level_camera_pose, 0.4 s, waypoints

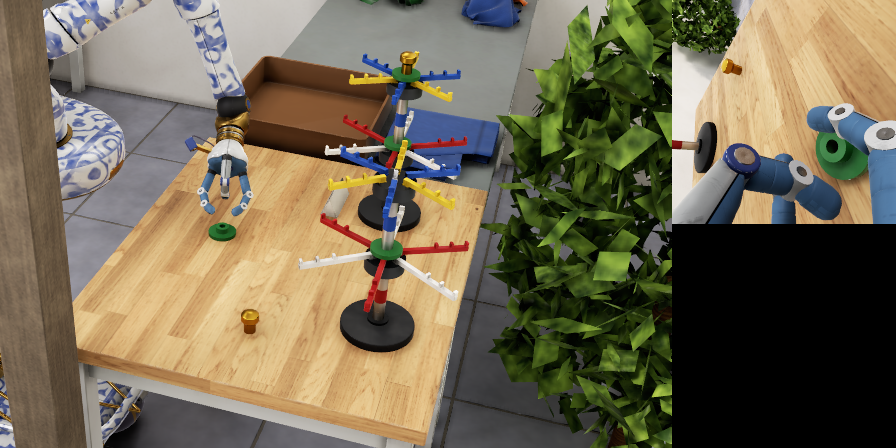R -157 1058 1662, 0 46 -89, -2 89 46, 40, tips 0 27 100, 24 14 146, -25 14 147. Base. Camera 1132, 4 55 84, 100 -7 0
R461764666500546411498589546040t500500500i500500500m500500500 B500500500

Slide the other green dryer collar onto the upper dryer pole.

R461775666499546411498589546040t500501502i499500500m501500500
